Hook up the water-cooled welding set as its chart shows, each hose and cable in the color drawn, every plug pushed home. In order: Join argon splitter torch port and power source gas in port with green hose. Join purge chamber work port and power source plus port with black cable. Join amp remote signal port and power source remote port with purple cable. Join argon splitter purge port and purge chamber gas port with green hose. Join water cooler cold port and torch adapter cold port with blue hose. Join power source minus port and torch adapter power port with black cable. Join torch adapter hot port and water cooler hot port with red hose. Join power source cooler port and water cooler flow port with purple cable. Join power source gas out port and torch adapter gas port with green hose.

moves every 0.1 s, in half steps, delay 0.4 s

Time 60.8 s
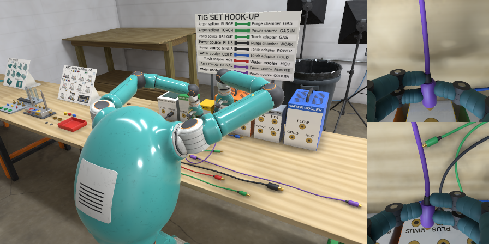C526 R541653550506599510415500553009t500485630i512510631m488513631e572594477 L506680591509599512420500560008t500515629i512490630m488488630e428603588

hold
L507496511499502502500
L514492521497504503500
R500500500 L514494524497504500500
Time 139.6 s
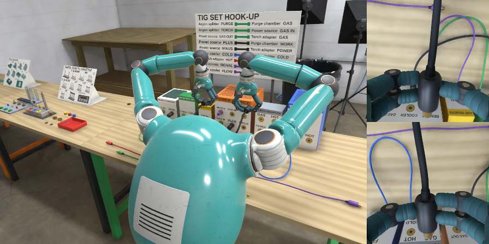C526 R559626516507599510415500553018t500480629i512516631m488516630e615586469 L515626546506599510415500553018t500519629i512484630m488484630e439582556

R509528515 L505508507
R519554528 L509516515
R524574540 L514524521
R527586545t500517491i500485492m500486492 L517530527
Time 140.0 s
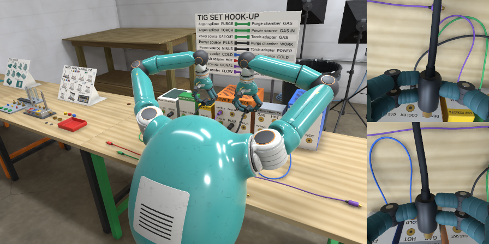C526 R559627516507599510415500553018t500480629i512516631m488516630e615586469 L515626546506599510415500553018t500519629i512484630m488484630e439582556

R529588547499500502500 L519534531
R529588547e507550511 L519536531
R529590547e505546509 L520536532
R529590544e501546511 L520538532e514514509
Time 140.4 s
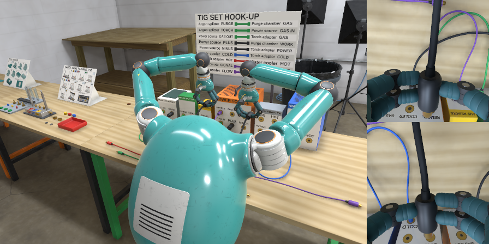C526 R563639523506599510415500553018t500480629i512516631m488516630e617593471 L517631550506599510415500553018t500519629i512484630m488484630e440583557

R527592543500498500500e498548512 L522538530
R524590540 L520534529
R522588533 L519534528
R522570533 L515528525
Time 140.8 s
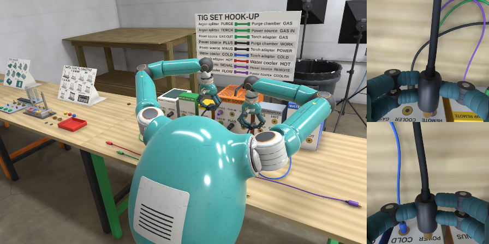C526 R569659533506599509415500553018t500481629i512516631m488516630e618604473 L521639557506599510415500553018t500519629i512484630m488484630e444587559

R524538540 L512522520
R524514537 L508514512
R514502521 L503506505501500498500
hold
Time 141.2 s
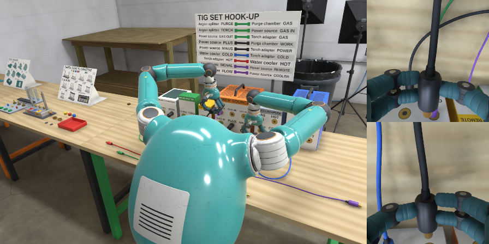C526 R575678541505599509414500552018t500481629i512516631m488516630e617615476 L525646563506599510415500553018t500519629i512484630m488484630e447590561

hold
hold
hold
R507496511500502500500
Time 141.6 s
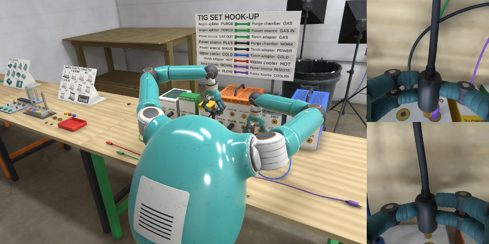C526 R578682547505599509414500552018t500481629i512516631m488516630e615618479 L527649565507599511415500553018t500519629i512484630m488484630e449592562

R514492521
R515494525
R514498521
R510498519
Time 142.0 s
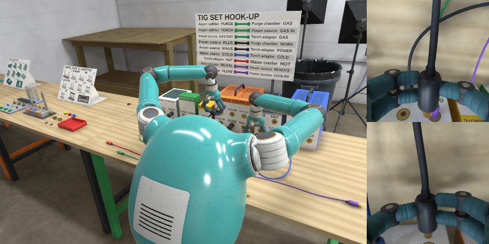C526 R579682547505599509414500552018t500480629i512516631m488516630e615618479 L527649565507599511415500553018t500519629i512484630m488484630e449592562

R510498516500500500500 Lt500485493i500516490
R509500515
R509500515
R510498519
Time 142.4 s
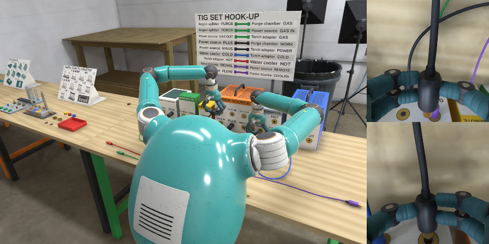C526 R582681552505599509415500552018t500480629i512516631m488516630e613618481 L527649565507599511415500553018t500519629i512484630m488484630e448592562

R514498521
R515500523
R515500523
R512498520
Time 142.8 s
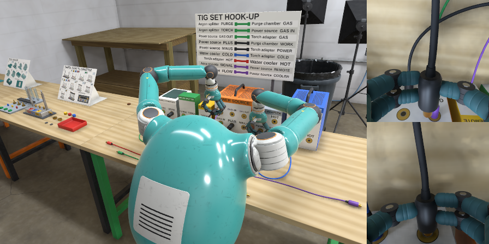C526 R583681556505599509415500552018t500480629i512516631m488516630e612619482 L527649565507599511415500553018t500520629i512485630m488485630e449592562

R507498513t500518489m500487493
R503500505
R500500500e505492497
R498500499
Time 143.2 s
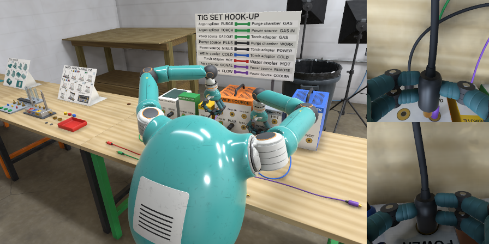C526 R585681558505600508415500552018t500480630i512515630m488515630e610619484 L527649565507599511415500553018t500520629i512485630m488485630e448592562

hold
hold
hold
Rt500514492i500489494m500490495
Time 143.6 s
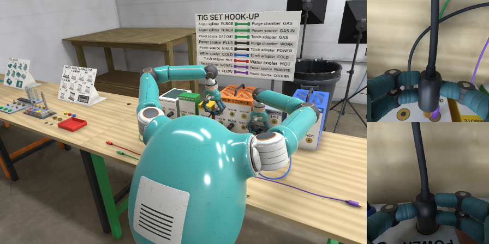C526 R585681558506599509415500552018t500480629i512515630m488515630e610618484 L527649565507599511415500553018t500520629i512485630m488485630e449592562

Rt500505498i500496499m500496499
Rt500499500i500501500m500501500
Rt500498500i500502500m500502500
Rt500497500i500503500m500503500
Rt500496500i500504500m500504500
Rt500491499i500510499m500510500
hold
Rt500497500i500507500
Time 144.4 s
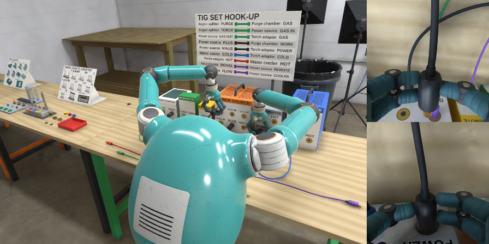C526 R585681558505599509415500552022t500478630i512517631m488517630e610618483 L527649565507599511415500553018t500520629i512485630m488485630e448593562

hold
hold
hold
R500496497
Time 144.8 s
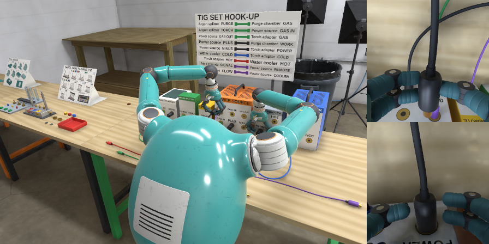C526 R585681558505599509415500552038t500470629i512525630m488526630e610618484 L527649565507599511415500553018t500520629i512485630m488485630e448593562

R496474492
R493448484500502500500
R491430467500512500500
R493424451500522500500 L503500497
R497420441500530500500e527450463 L520504488
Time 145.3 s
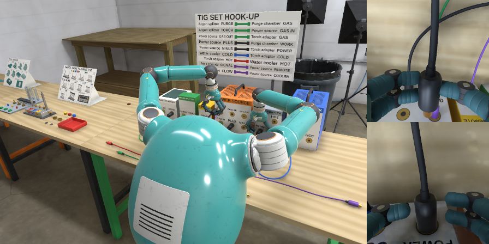C526 R585680558505599509415500552039t500471630i512527631m488527630e610618483 L527649565507599511415500553018t500520629i512485630m488485630e448593562

R500424433497536500500 L540508479499500502500
R506434425497538500500 L564514469
R513450420499538502500 L577520462
R519462413500536500500 L584520457e588504494
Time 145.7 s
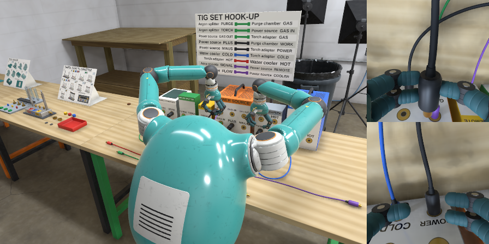C526 R583665550507599509421500562039t500471630i512527631m488527630e614611479 L527649565507599511415500553018t500520629i512485630m488485630e449593562

R524472406498536499500e537480429 L580526459e586508490
R529480405497538500500e536478424 L565546470498500499500e567520490
R529482407499536502500 L547568484498500499500
R526490418497530500500 L527586499i500515491
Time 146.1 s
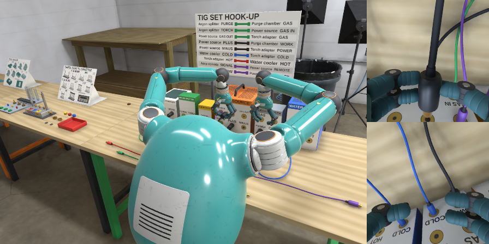C526 R585652533509599507442500581039t500471630i512527631m488527630e621602469 L542653558506599510415500553018t500520629i512485630m488485630e462594562

R519492435498524499500 L514590509
R511496465500514500500 L510582519
R503498487 L513568526
L519540534
